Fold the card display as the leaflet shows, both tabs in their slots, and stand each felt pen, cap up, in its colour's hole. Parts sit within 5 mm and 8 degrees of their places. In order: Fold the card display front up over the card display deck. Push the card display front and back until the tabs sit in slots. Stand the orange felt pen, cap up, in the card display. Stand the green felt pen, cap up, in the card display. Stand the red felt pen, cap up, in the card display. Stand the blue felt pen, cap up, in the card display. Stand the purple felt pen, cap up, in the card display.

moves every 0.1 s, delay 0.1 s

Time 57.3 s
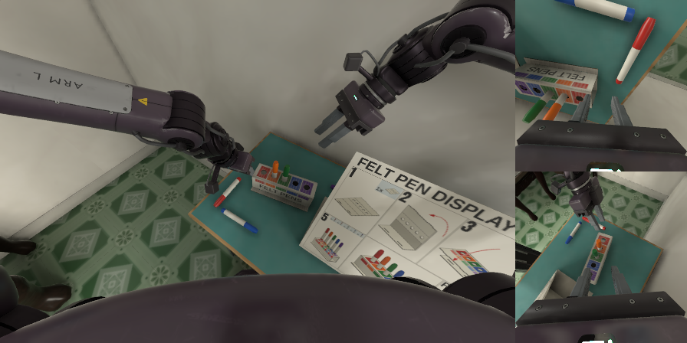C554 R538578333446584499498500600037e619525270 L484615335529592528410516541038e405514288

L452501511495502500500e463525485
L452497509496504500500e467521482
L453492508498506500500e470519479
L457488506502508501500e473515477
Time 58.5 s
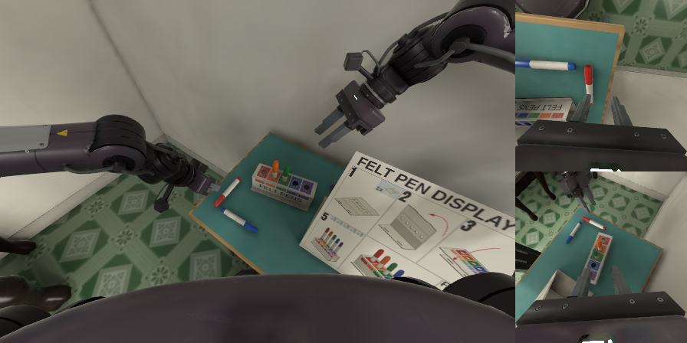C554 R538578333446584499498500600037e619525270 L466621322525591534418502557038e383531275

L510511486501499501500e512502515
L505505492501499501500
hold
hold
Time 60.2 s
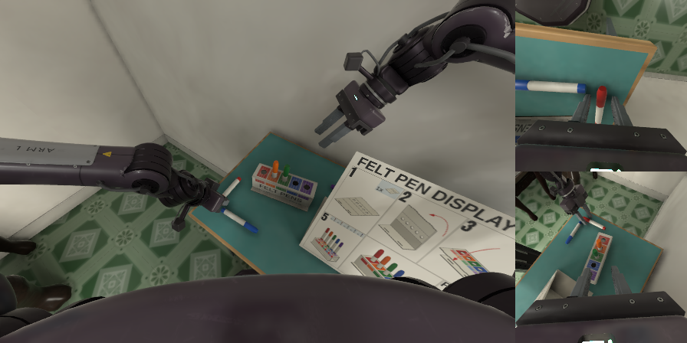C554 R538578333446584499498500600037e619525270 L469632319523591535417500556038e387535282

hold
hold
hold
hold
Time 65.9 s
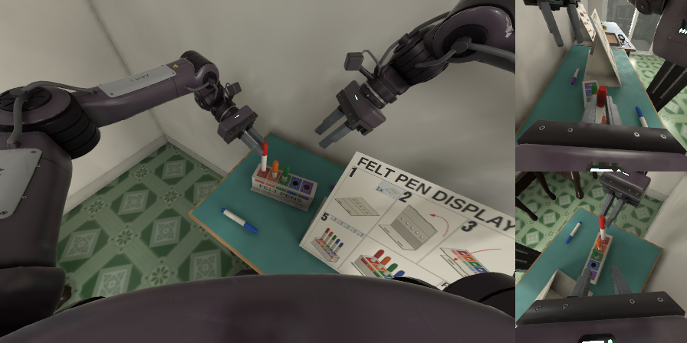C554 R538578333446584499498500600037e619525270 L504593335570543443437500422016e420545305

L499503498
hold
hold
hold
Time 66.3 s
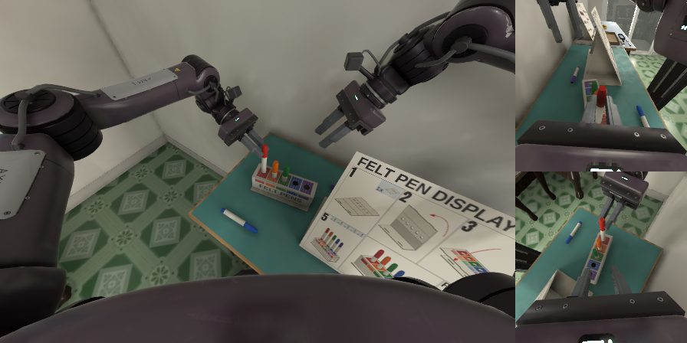C554 R538578333446584499498500600037e619525270 L504594335570543443437500422016e419545305

L500509498
L500519498
L499524498
L499523499
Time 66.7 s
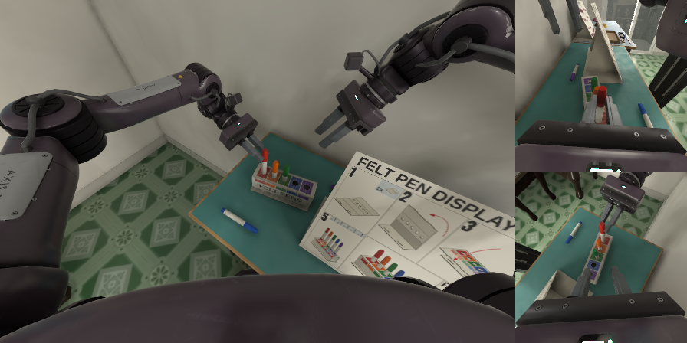C554 R538578333446584499498500600037e619525270 L504602335570543443437500422016e420548305

L499518499
L499512498500500500510
hold
hold
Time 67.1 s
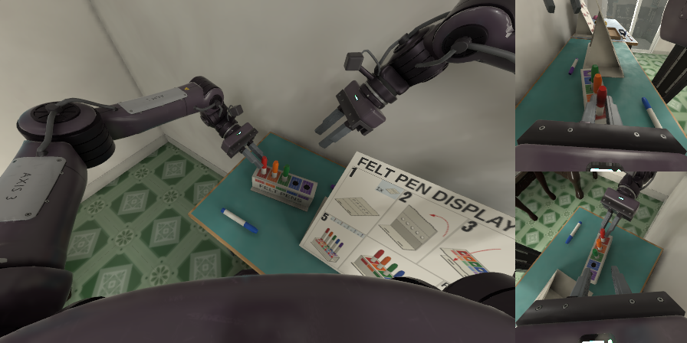C554 R538578333446584499498500600037e619525270 L504608335570543443437500422016e422551305

L499499499
hold
hold
L499498499
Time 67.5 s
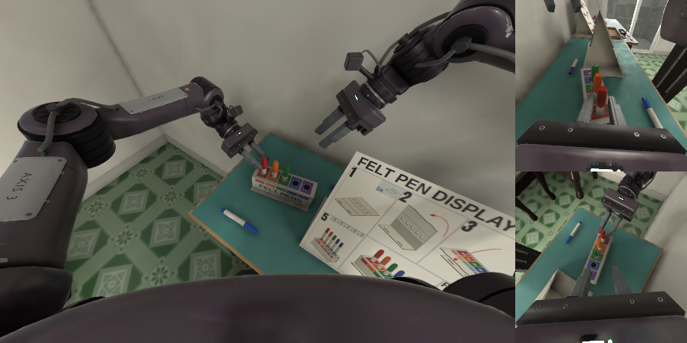C554 R538578333446584499498500600037e619525270 L504608335570543443437500422026e422551305

L492490504
L485483509501500501500
L487484506505499507500
L492491498509499512500
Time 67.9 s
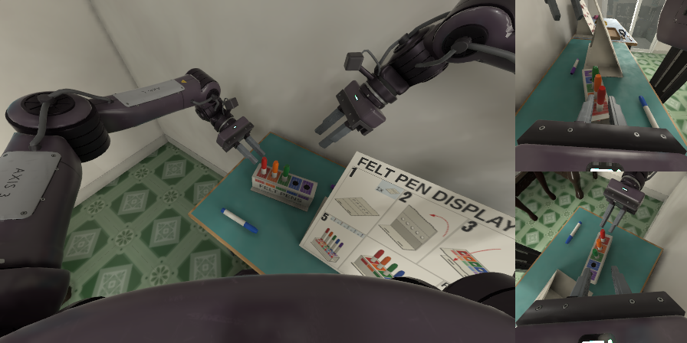C554 R538578333446584499498500600037e619525269 L500602338569548445438500422026e421545305

L495496490510499514500
L495498485510498515512
L495499480511498516500
L495499477511499516500
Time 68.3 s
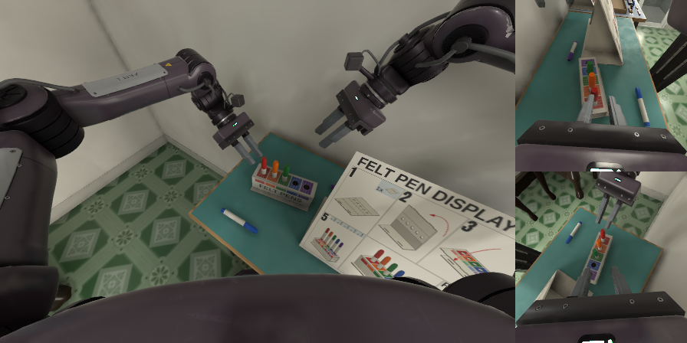C554 R538578333446584499498500600037e619525270 L498601332556571457440498420026e412541302

L495499474511499515500e489484492
L495499472511499515500e490477491
L494502470510499515500e495480493
L494506470510499515500e501487497
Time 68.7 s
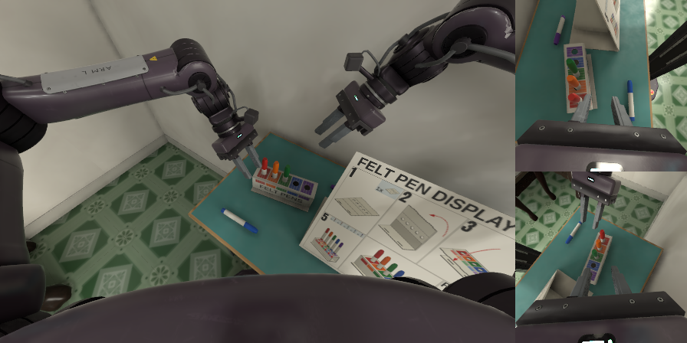C554 R538578333446584499498500600037e619525270 L496602321538588471442498419038e408533298

L494511470511499515500e505487499
L494515470511499515500e511481500
L494519470510498515500e517483503
L495521471510498515500e526483505
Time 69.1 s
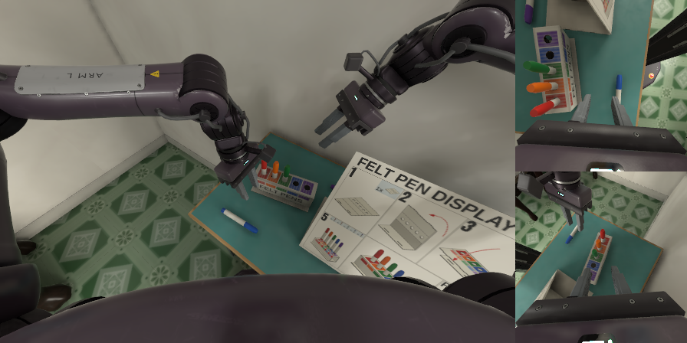C554 R538578333446584499498500600037e619525270 L494609308516598487444498417038e412527298

L495523475510499515500e535481506
L495523478511499515500e544480506
L496521480511499515500e551482505
L497519484510499515500e557484502
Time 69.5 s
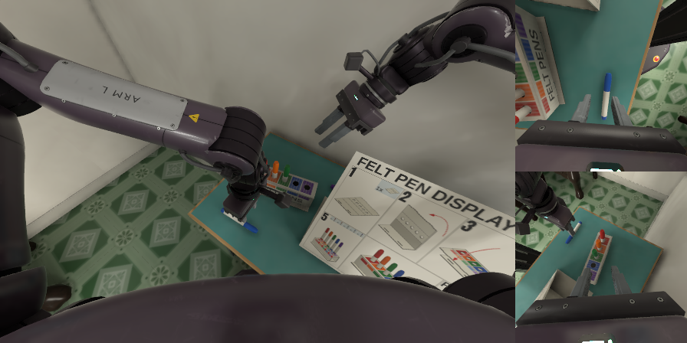C554 R538578333446584499498500600037e619525270 L492619298493600504446499416038e431518300

L497516490508499512500e552487497
L498512494507499509500e540495497
L498506497504499505500e522501499
hold
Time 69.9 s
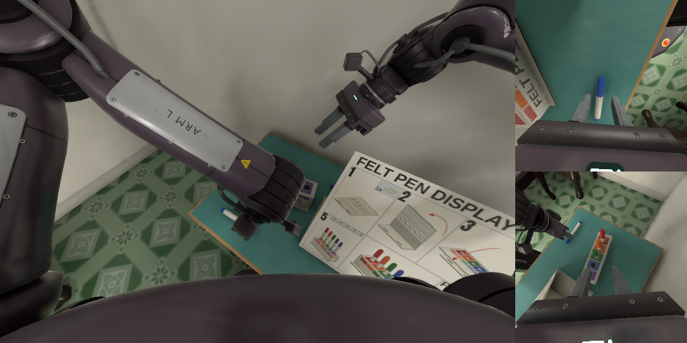C554 R538578333446584499498500600037e618525270 L491625295478597514448500415038e448515299

L499500499
hold
hold
hold
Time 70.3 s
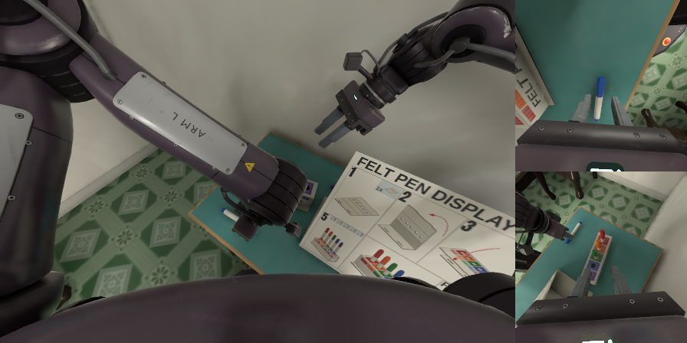C554 R538578333446584499498500600037e618525270 L491625295478597514448500415038e448515299

L500499499
hold
hold
L500505500500501500500
L501510500
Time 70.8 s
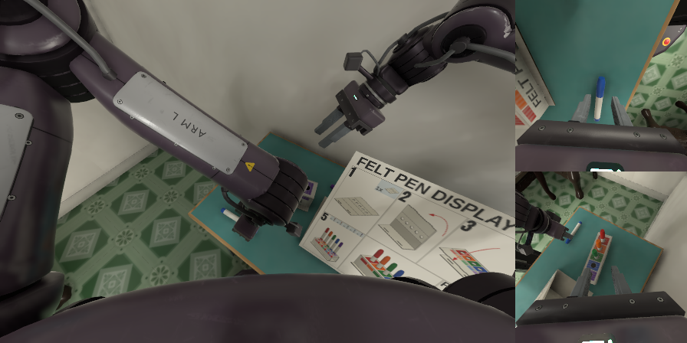C554 R538578333446584499498500600037e618525270 L491626295478597514447500415038e449515300

L500512500500501500500
L500512500
L499511499
L499508499
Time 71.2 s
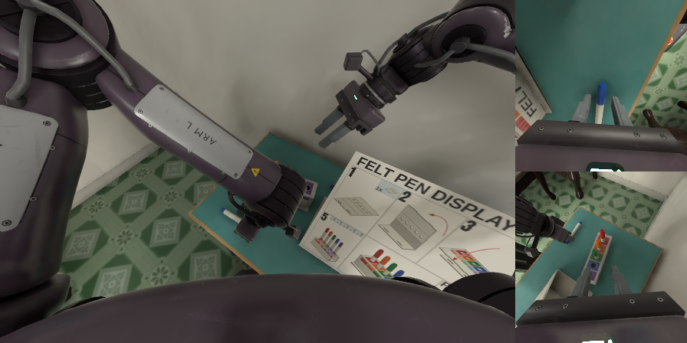C554 R538578333446584499498500600037e618525270 L492631295478597514446500416038e451519301

L500504499
hold
L499499499
L499499499500500500462
hold
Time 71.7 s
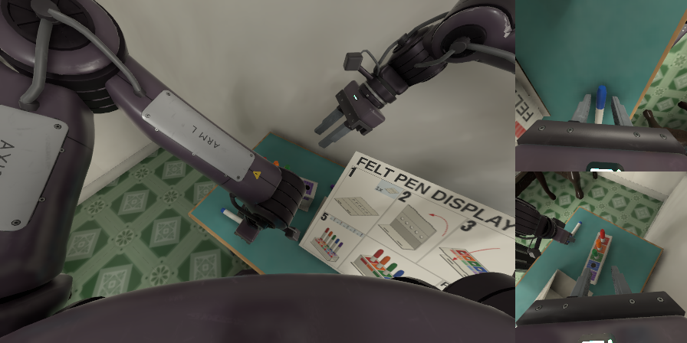C554 R538578333446584499498500600037e618525270 L492632295478597514447500416038e451519301

hold
hold
hold
hold
hold
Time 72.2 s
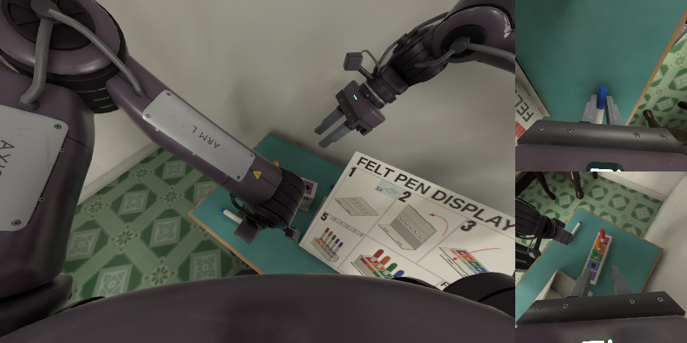C554 R538578333446584499498500600037e618525270 L492632295478597514447500416016e451519301

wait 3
L500488500501499498500
L501476501501498496500
L503472504502494492500
L506473507503491488500
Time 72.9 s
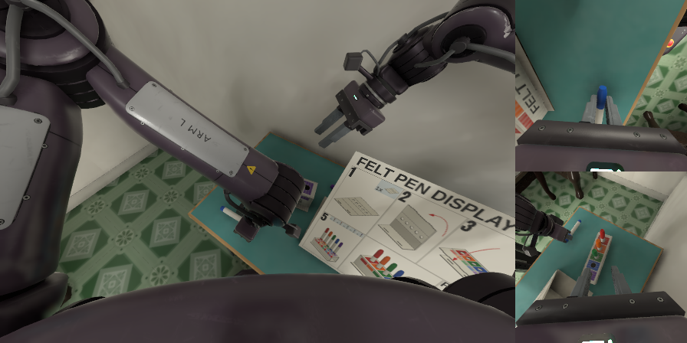C554 R538578333446584499498500600037e618525270 L492626296482597514449503414016e444515300

L509474509503490486500e468489493
L511475510503489486500
L513476510503489486500
L515477510503490486500
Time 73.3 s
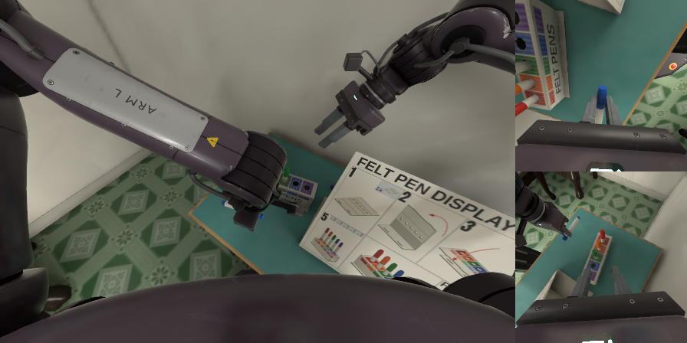C554 R538579333446584499498500600037e618525270 L497614300500598518466517408016e431512297

L515479511504490486500
L516480512504490485500
L517482512503490485500
L518483512503489486500
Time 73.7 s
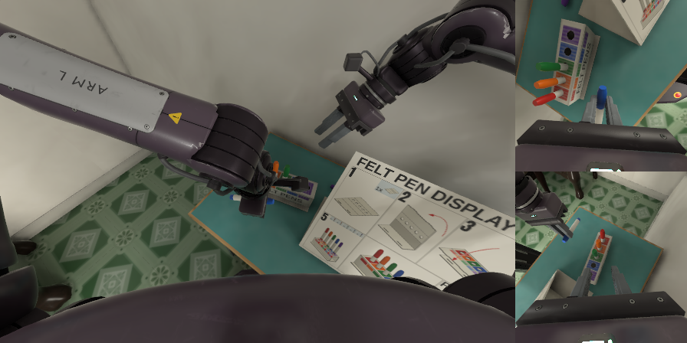C554 R538579333446584499498500600037e618525270 L505605306519595524486527405016e422513295

L519485512503489486500
L518486512504490486500
L518488511504490485500e494505500
L517489511504490485500
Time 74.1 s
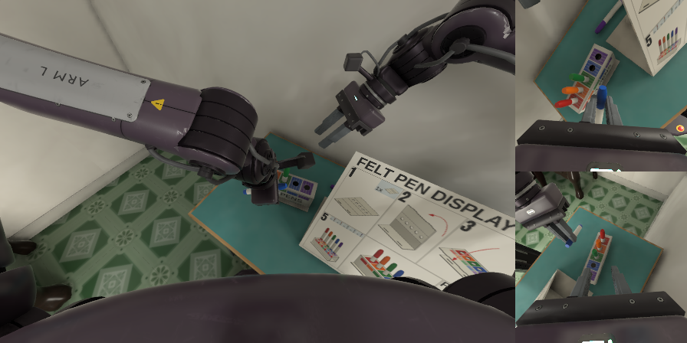C554 R538579333446584499498500600037e618525270 L513599312534588533508533406016e419515296

L517489511504490486500
L517490511503490486500
L516491510503490485500
L515491510504490485500
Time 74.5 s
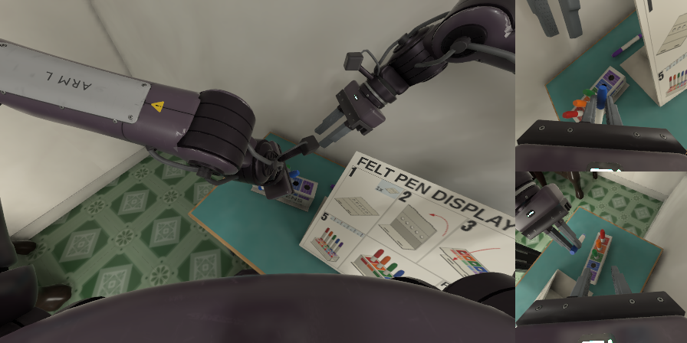C554 R538578333446584499498500600037e618525270 L521594317547577544530533410016e419518297

L513491509504490486500
L512492508503489486500e506506505
L511493507503489485500
L510493506504490486500
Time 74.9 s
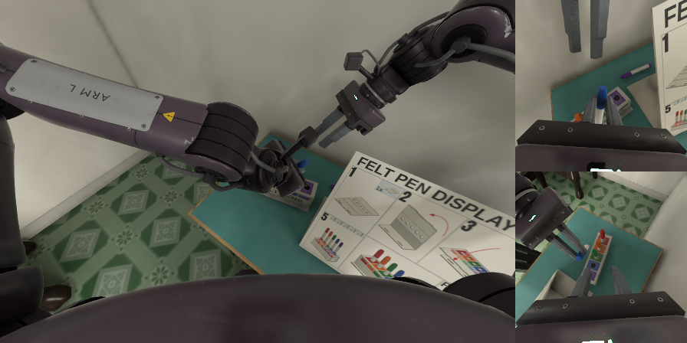C554 R538578333446584499498500600037e618525270 L528591322554563556551528419016e421521300

L507494505504490486500
L505495505504490486500
L503497504503490485500e508513507
L502499503503489485500e510513507
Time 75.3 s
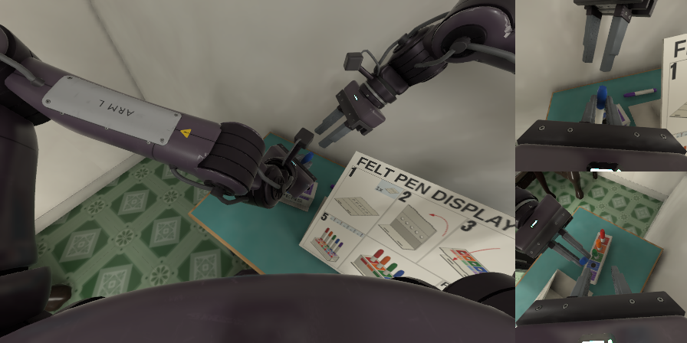C554 R538578333446584499498500600037e618525270 L531589325556548568569519430016e425527303

L499500501504490486500
L496501500504490486500e504523508
L495502498503491487500e499526506
L494503498503492490500e503517504
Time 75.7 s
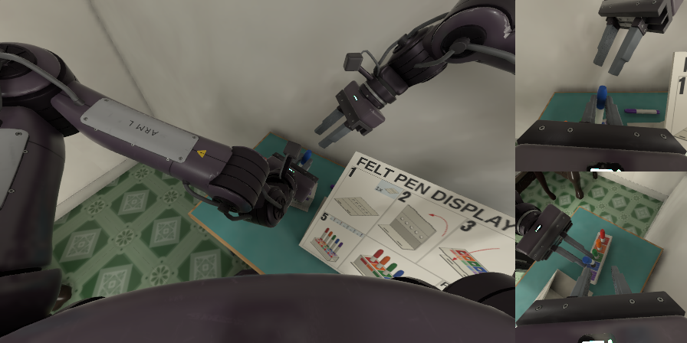C554 R538578333446584499498500600037e618525270 L530589326554532578581505442016e426537306

L495501498502495494500e505503501
L499499498e503497499
Le500497499
hold
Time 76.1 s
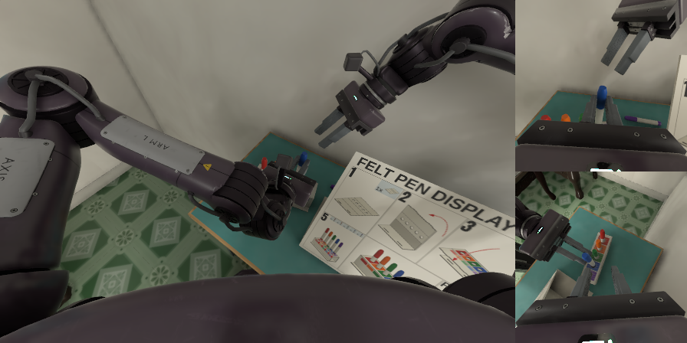C554 R538578333446584499498500600037e618525270 L529590325551526582585500447016e427539306

hold
L500501498
L500503497
L500504498
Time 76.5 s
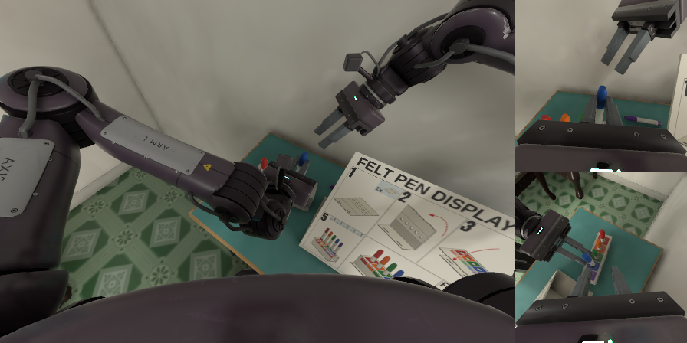C554 R538579333446584499498500600037e618525270 L529591325551526582585500447016e428538306

L500504499
L499505499
L499505499
L499503499
